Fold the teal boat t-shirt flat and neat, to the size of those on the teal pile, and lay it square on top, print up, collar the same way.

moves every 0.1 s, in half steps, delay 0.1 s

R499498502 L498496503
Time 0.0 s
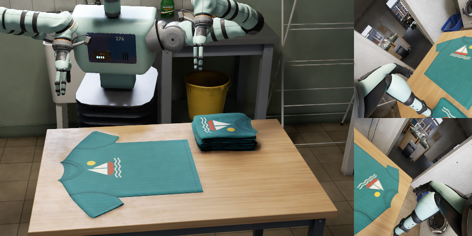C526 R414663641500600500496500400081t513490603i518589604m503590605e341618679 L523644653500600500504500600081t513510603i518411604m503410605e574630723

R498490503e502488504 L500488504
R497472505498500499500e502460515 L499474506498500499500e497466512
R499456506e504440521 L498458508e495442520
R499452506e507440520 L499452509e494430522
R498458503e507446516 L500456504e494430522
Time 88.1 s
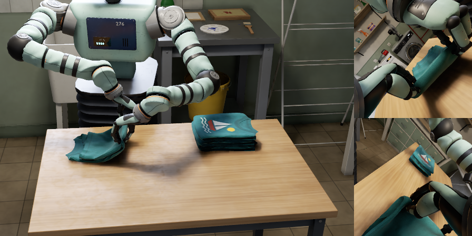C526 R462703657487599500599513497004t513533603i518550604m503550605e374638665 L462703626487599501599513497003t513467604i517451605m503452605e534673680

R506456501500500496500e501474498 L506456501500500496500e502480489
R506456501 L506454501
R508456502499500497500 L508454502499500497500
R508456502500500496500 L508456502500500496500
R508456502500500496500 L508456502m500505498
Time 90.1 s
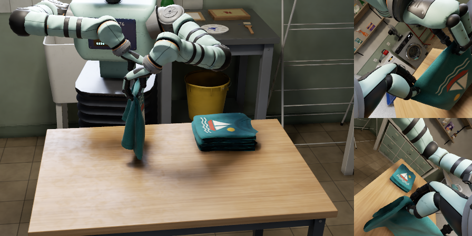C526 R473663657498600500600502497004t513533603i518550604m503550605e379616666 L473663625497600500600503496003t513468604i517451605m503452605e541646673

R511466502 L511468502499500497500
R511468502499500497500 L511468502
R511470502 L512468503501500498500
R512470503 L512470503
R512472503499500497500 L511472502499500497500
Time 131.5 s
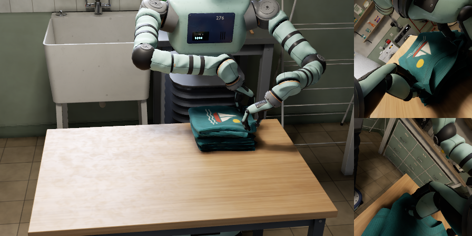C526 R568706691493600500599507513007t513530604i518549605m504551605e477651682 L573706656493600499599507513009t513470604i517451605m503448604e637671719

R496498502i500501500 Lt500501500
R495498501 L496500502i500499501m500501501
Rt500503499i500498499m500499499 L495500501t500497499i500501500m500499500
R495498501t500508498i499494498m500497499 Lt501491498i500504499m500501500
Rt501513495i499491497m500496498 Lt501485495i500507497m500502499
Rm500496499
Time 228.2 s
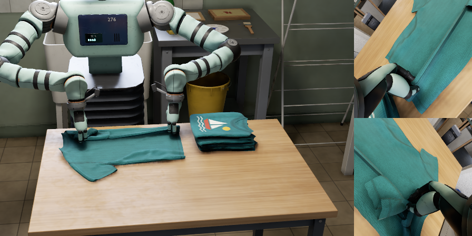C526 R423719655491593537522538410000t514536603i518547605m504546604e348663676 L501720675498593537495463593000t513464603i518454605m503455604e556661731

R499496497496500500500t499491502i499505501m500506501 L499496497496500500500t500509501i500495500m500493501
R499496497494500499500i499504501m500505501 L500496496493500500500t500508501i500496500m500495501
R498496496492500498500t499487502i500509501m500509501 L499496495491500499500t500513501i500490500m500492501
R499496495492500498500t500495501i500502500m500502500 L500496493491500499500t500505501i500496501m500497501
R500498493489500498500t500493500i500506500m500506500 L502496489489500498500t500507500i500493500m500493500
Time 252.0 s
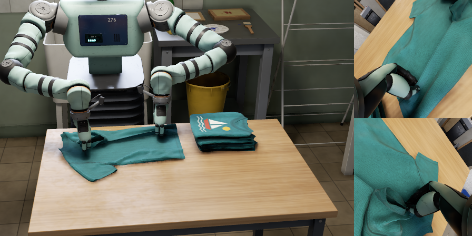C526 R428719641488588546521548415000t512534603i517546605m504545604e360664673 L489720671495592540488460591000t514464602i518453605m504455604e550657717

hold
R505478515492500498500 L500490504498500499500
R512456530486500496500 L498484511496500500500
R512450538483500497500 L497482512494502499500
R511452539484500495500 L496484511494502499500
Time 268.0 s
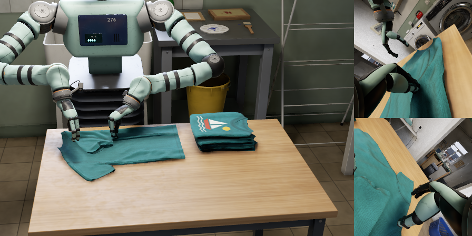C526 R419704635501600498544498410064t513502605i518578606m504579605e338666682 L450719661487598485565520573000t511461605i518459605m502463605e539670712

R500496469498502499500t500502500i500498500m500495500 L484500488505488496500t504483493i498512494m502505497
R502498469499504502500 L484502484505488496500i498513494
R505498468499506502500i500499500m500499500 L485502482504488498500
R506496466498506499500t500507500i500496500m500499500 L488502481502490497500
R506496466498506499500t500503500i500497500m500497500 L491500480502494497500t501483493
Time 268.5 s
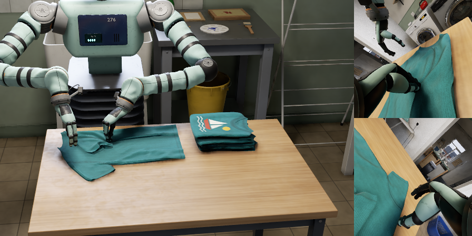C526 R419704625500600497540497408060t513504605i518576606m504576605e341665680 L446720656491599488558515580000t513461605i520459605m506462605e533672708

R508496467500508500500i500497500 L495498481
R509496466500508500500t500501500m500498500 L499498478500498500500
R511496467498508499500t500500499m500498500 L500498477
R511496469497508501500m500499500 L501498475
R512498472497508501500t500506500i500496500m500497500 L505498473
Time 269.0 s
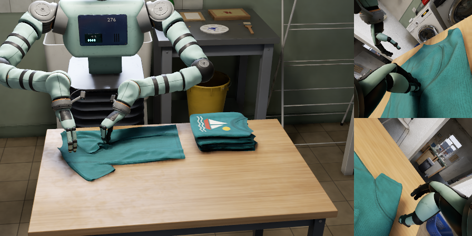C526 R421704615501600497533497406052t513508605i518573606m504572605e348664676 L445721649492599489556514582000t513461605i520459605m506462605e529672704

R512496472500508500500t500502500m500497500 L505498473
R511496474500508500500 L504498474
R512496477498508499500t500503500i500499500 L504496477
R512496479498508499500t500501500i500499500m500498500 L507490481500496500500
R512496484500508500500t500503500i500498500 L509484482501492498500
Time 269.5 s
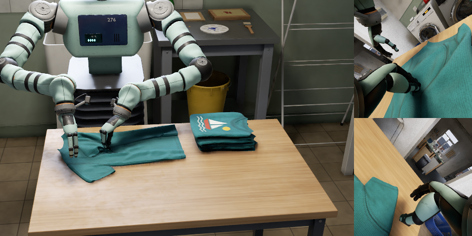C526 R425704607501600497526497403046t513511604i518569606m504569605e356664674 L446721642493599489556514582000t513461605i520459605m506462605e527669702

R511498486499506502500t500508499i500494499m500496499 L515480483504488498500
R513500487497506501500t500502500i500497500m500497500 L520476486504484498500
R514500488500506500500t500504500i500497500 L532474489504482498500t501489495i497509496m498502498
R516502489502506501500t500498500m500498500 L545476492504482498500t500496498i498504498m498499499
R515504490500506500500 L560478494504480498500t500507500i498494500m498492500
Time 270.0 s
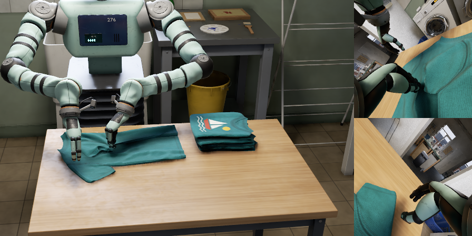C526 R428704602500600498520498402037t513516604i518565605m504566605e363663672 L453715637496600491544510589000t513461605i520459605m505462605e528666700

R515506490500504500500t499500500i500499500m500498500 L573478495504480498500t500503500i499498500m499496500e536474514
R515506490502504501500t500504500i500497500m500499500 L580480494504480498500t500508500i499496500m499491501e541470517
R516504493502506501500t500501500i500498500m500498500 L586482493504478498500t500503500i499499500m500496501
R515506498501506498500t500503500i500497500 L582486495505478499500t500508500i499494500m500492500
R514506499501504498500t500507499i500494499m500497499 L576488497505480499500t500502500i500498500m500498500
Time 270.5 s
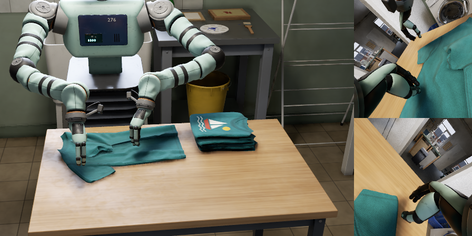C526 R433707599499600500515500401033t513517604i518562605m504563605e371662671 L474711635499600495525506597001t513468604i518454605m503454605e538660705

R514506499502504501500t500501500i500498500m500499500 L568494499504480498500t500507500i500493500m500493500
R512504500502506501500t500499500i500501500 L561496499504480498500t500502500i500498500m500498500
R511506502 L558498500504480498500t500507500i500493500m500493500
R512506503500504500500m500499500 L558500500504480500500t500502500i500498500m500498500
R512506503502506501500 L556504500504480500500t500507500i500493500m500494500
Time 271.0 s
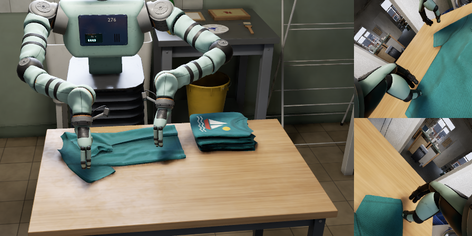C526 R437710599499600502511502401031t513518604i518561605m504562605e378662671 L493710634500600499506501600015t512474604i518447605m503447605e546656711

R511506502503506499500m499500500 L553504501504480498500t500502500i500498500m500498500
R511506502503504499500t500504500i500497500m500499500 L550506502505480499500t500506500i500495500m500495500
R510506503t500500501i500499500m500501500 L545508503504480500500
R505504503500502500500t500504500i500497500m500499500 L527504502503488499500
Rt500499500i500501500
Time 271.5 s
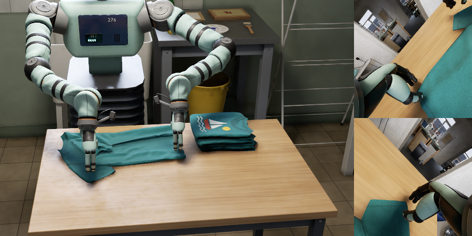C526 R441713599499600504507504400029t513519605i518560605m504561605e384661672 L507713634499600503488497599027t512480604i518441606m503441605e549655715

hold
hold
hold
hold
R495494504
hold
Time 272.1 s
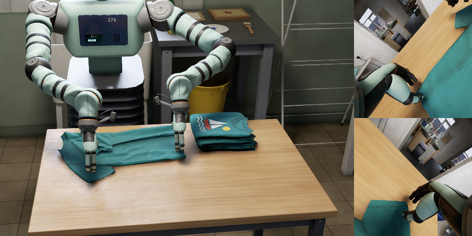C526 R441713599499600504506504400030t513518604i518561605m503560605e385661672 L508713634500600504487496599028t512481604i518440606m503440605e549654715

hold
hold
R498506496i500499500 L481488512497514501500t500502500i500498500m500498500
R499512490497502501500 L463480522496528500500i500497500m500497500
R499512490t500505500i500497500m500499500 L459478527496532500500t500504500i500496500m500496500
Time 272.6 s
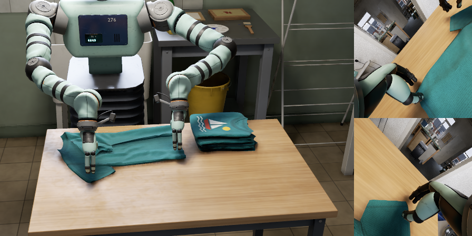C526 R440714598499600504506504400029t513518604i518560605m503560605e385661672 L505712636500600502495498600030t512482604i518440606m503440605e550654716

R496512491t500500501i500499500m500501500 L457480526496532502500t500502500i500498500m500498500
R497512493498502499500t500504500i500497500m500499500 L458482524496532502500t500504500i500496500m500496500e503488502
R499510495497502498500t500499500i500499500m500501500 L458484524497532501500t501502500i500498500m500498500
R499510497i500501500m500498500 L458484524497532501500t501505500i500495500m500495500
R497510501t500499500i500501500 L456488523499530502500t500502500i500498500m500498500
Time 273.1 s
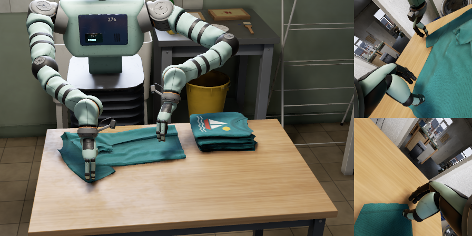C526 R441718595499600502505502400025t513521605i518557605m503560605e390661673 L494707642500600498526502597039t512486604i518435606m503435605e552651718

R497508501 L456490523499530502500t500505500i500495500m500496500
R496506502 L456490523499530502500t500502500i500498500m500498500
R497506505 L457490521497530501500t500505500i500495500m500495500
R497506505 L454492522497530501500t500502500i500498500m500498500
R498504503 L455494520500528500500t500505500i500495500m500495500
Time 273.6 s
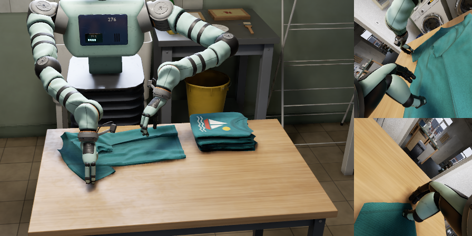C526 R441721594500600502505502400026t513520605i518559605m503558605e393661674 L482705648498600497552504585049t513491604i518430606m503430605e551651717

R496502502t500502500i500498500m500498500 L455494520500528500500t500502500i500498500m500498500
R497500505t500505499i500497499m500499500 L453498521500530500500t500505500i500495500m500495500
R498498508t500503500i500498500m500499500 L448500520500530500500t500503500i500498500m500498500
R495498509t500503500i500498500 L447502519500532500500t500506500i500495500m500495500
R495498509t501506499i500496500m500498500 L444506520503532499500t500503500i500498500m500498500
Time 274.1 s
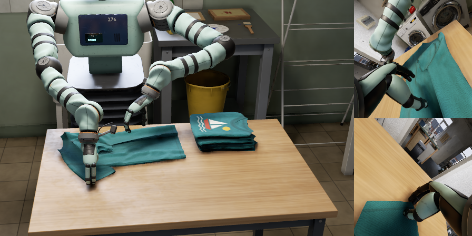C526 R441722595500600502505502400021t512523604i518556605m503557605e393662674 L469705653498600497574504567059t513496604i518425606m503425605e548652712

Rt500502500i500497500m500496500 L441506521501532498500t500505500i500496500m500495500
R496498507t500504499i500497499m500498500 L438508521500534500500t500503500m500497500
R498496508t501509497i500494498m500497499 L440512523500532500500t500505500i500495500m500495500
R498496508t501514495i500491497m500496498 L442512519500530500500t500503500i500497500m500497500
R498498508t501512496 L447512519501528498500t500504500i500496500m500496500
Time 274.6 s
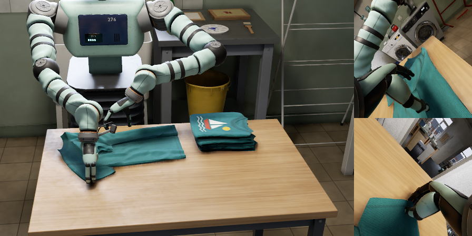C526 R441722596499600502504502400009t514530603i518550604m503554605e391663674 L453709659498600498591503540071t512502604i518419606m503419605e539655704

R498496508 L452512518501526498500
R498496508i500496499m500498500 L459512515500522500500t500504500i500496500m500496500
R498496508t500505499 L465512512500518500500
Ri499495499m500498500 L476512509500512500500t500503499i500497499m500496500
R497496505t501506499m500498500 L484512507500508500500
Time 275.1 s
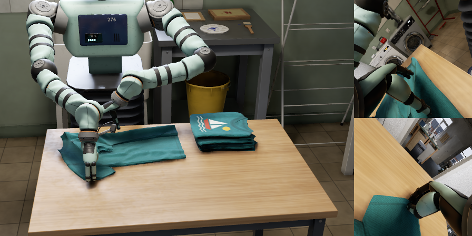C526 R440723597500600501505502400000t514537601i518547604m503550603e389664674 L441713662499600499598502519080t512507604i518415606m503414605e530658698

Rt501506498i499494498m500498500 L492512505
R500494504t501507498i500493498m500497500 L498512503
R500492504 L499512502
R498490503t501507497i500492497 L499512502
R498490503t501508497i499492497m500498499 L499512502
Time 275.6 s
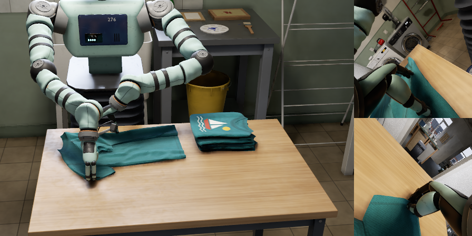C526 R440722597500600502504502400000t513537602i518547604m503547604e388664674 L440717663498600499599502517081t512509603i518414605m503412606e528661698

L499514502
L499514502
Ri500492497 L499512502
Ri500491497 L499506502
hold
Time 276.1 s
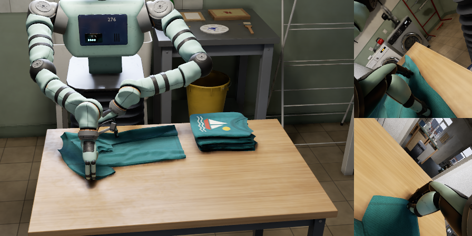C526 R440721597500600502504502400000t513538602i517547604m503547604e388664674 L440722663498600499598502517081t512509603i518413605m503412605e527664699

Rm500498500 L501500503500500500500
Lt501500500i500498499
Rt501509497
Rt501509496m501498499 Lm501500500
Rm501497499 L499498502i500497499
Rt501509496i500491496
Rm500497499 L499498506i500496499
L497498512
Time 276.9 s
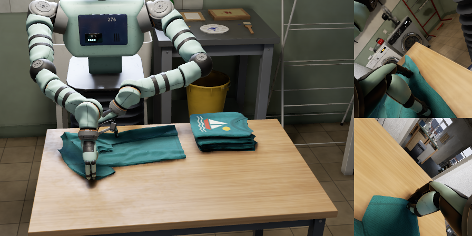C526 R440721597500600502505502400000t513537602i518546605m504546604e388664674 L440722663498600499598502517081t513509603i518413605m504412605e527664699

Ri499491497 L498498515t501500499
L498498515
L497498512
Rt501510496 L497498512t500499499i500501500
L497498512t500498500m500500499
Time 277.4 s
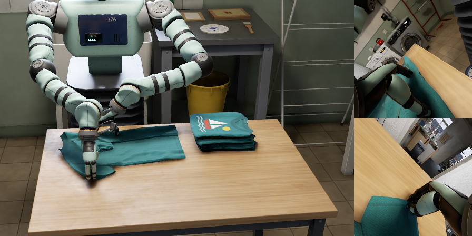C526 R440721597500600502505502400000t514537602i518546605m504546604e388664674 L440722665498600499598502517081t513509603i518410604m504412605e528664700

L497498512t500499501
L497498512t500501502i500501501
L497498512
L498498515m500500501
L498498515i500502501
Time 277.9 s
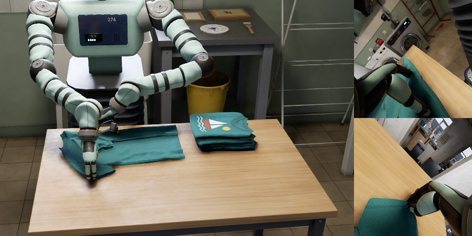C526 R440721597500600502505502400000t514537602i518546605m504546604e388664674 L439722668498600499598502517081t513509603i518411604m504411604e528665700

L497498512
L497498512
Lm500501500
hold
Lt501499500
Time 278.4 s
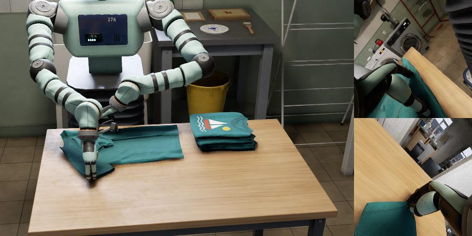C526 R440721597500600502505502400000t514537602i518546605m504546604e388664674 L439722671498600499598502517081t513509603i518413605m503412605e529665701

hold
Lt501499500
Lt501498500
L499496502m500501501
R498494503 L499488502t501497501
R498490503502500501500 L498476503t500496501m501502500
R497486505 L498472503t500499501
R498484508503498499500 L499472502t499501500i500501500m500501499
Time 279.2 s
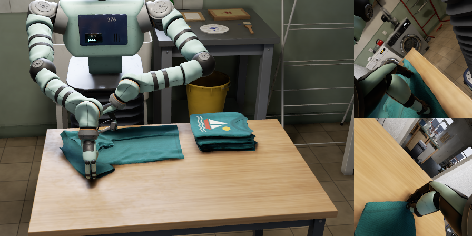C526 R440720597499600502505502400000t514537602i518546605m504546604e388664674 L439718671498600499598502517080t513506604i518413605m504413606e529664700

R498484508 L499474502
R496482507 L499476502t500499500i500501500m500502500
R496482507500498500500 L503478499500498500500i500501500
R498482508 L508480498501494498500t500497500i500503500m500503500
R497480510e490490494 L516480493502490497500t500495501i500503501m500501500
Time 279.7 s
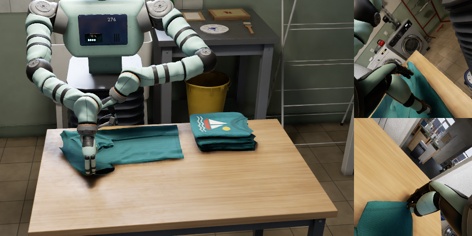C526 R440717599499600503506503400000t514537602i518546605m504546604e385663673 L439713671498600499598502519078t513506604i518415605m504415605e531660699

R496478511e488490493 L523480488502486497500t500498500i500502500m500502500
R496476511500498500500e489496496 L531480483500480496500t500497500i500502500
R496476511 L537480478500476496500t500492501i500505500m500503500
R496474514498498499500 L542482476503472495500t499498500i500502500m500504500
R496472514 L546484474504470493500t500496500i500502500m500502500
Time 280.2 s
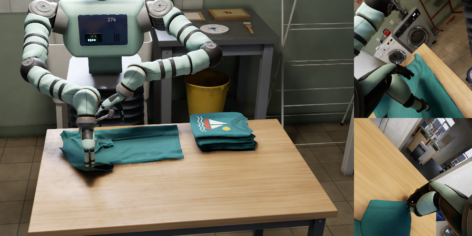C526 R439711601499600503507503400000t514537602i518546605m504546604e381662672 L448708666502600501593498536068t513499605i518420606m504418605e535655701

R495470516497500501500 L547484472502470492500t500501499m500502500
R494470518497500501500 L550484471502470492500t500499500i500501500
R494472518497498501500 L550486471504470493500t500493500i500505500m500504500
R494472518497498501500 L548490470504470493500t500497500i500503500m500504500
R494470518498498499500 L546492469504470493500t499500500i500501500m500501500
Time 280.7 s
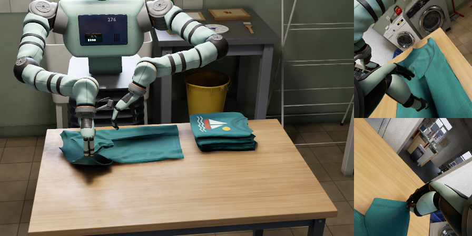C526 R438704605499600500508500400000t514537602i518546605m504546604e375662671 L462704657507600506578490561060t513496605i517424606m504422605e541648704

R494472518497498498500 L545492471504472493500t500496500i500502500m500502500
R493474519 L541494473503474495500t500499500i500501500
R493476519497498501500 L540498472503476495500t500499500i501500500m500501500
R493478519497498501500 L540498472506476494500t500495500i500503500m500503500
R494480522498498499500 L538498471506476494500t500497500m500504500
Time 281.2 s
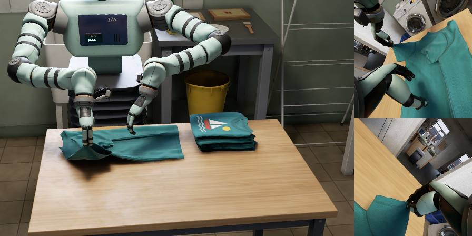C526 R437697609500600496510496401000t514537602i518546605m504546604e370662671 L475704649510599513559484579056t513494605i518425606m504424605e543645705

R494480522498498499500 L539496470506476494500i500504500m500505500
R493480524497498501500 L539496470508476495500t500498500i500504500m500505500
R493480524497498501500 L539498470507476497500t500501500i500500499m500501500
R492480525498498499500e484494500 L540498468507476497500t500496500i500502500m500501500
R493482528498496499500e482494499 L541498466508476495500t500499500m500502500
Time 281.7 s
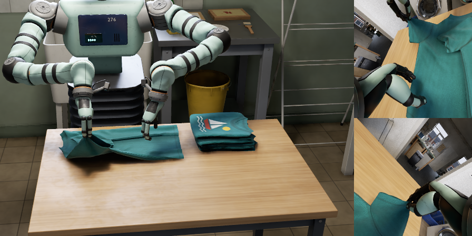C526 R435692615500600494512494401000t514537602i518546605m504546604e365662672 L486704640509597523539476589048t513490605i518430605m504430605e542642704

R493484528497496501500 L541498466508476495500m500501500
R491484527497498501500 L539500465509476496500t500495500i500505500m500503500
R492482530498496499500 L539500465509476496500t500497500i500504500m500504500
R492484530498496499500 L542500465509476496500t500496500i500505500m500505500
R493486528497496501500 L538500467508476498500t500499500i500501500m500501500
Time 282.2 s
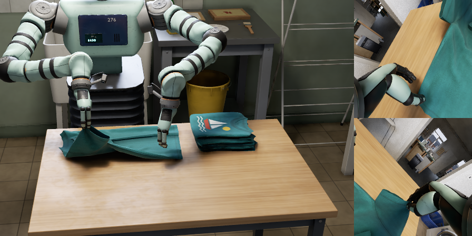C526 R433689623501600491515491402000t514537602i518546605m504546604e359662672 L498705630505594534516466592040t513486605i518434605m504433605e538641700

R495490520 L524500479504484498500t500493499i500505500m500502500
R497496510500500500500 Lt500499500i500502500m500501500
Lt500493499i500506499m500503500
Lt500503500i500499500m500501500
R499496502
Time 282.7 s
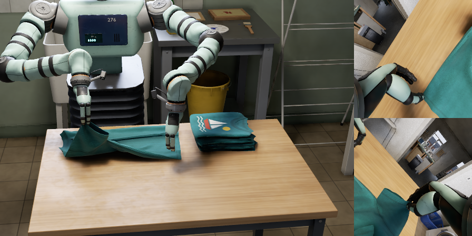C526 R433687626501599490517490402000t514537602i518546605m504546604e357662673 L502705626503593537507463593031t513481604i518439605m504436605e535642698

hold
L501498503t500501500i500501500m500501500
L505508508489494498500i500501500
R501498503 L509518512478486498500t500498500i500502500m500502500
R502496504 L511522516474484501500t500497500i500502500m500501500
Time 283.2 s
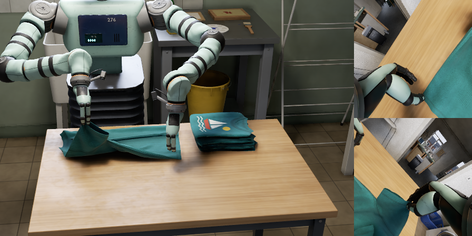C526 R433687626501600490517490402000t514537602i518546605m504546604e357662673 L503707627503595532504468595034t513484604i518438605m504437605e537642699

R502496504 L511524516475486499500t500492499i500505499m500502500
L508524514477486500500t499500500i500501500m499500500
R502498501 L505522512479488499500t500496499i500504499m500502499
L506520510482490499500t500501500i500501500m500501500
R501496503 L504518509487492499500t500499500i500501500
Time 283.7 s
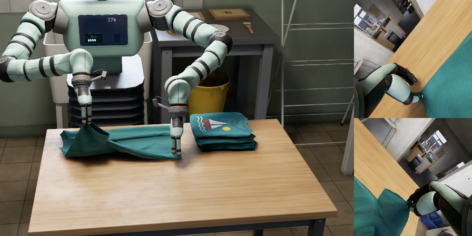C526 R434688626501600490517490402000t514537602i518546605m504546604e358662673 L506714629500599510491490599026t513480604i518442605m504439605e544646706

L502516508490494501500t500495499i500503499m500502500
R501496503 L501514505493496500500t500499500i500501500m500503500
L501512503t500497500i500502500m500501500
R501496503 L499510502t500502501i500498501m500501500
R501496503 L499510502t500499500i500500501
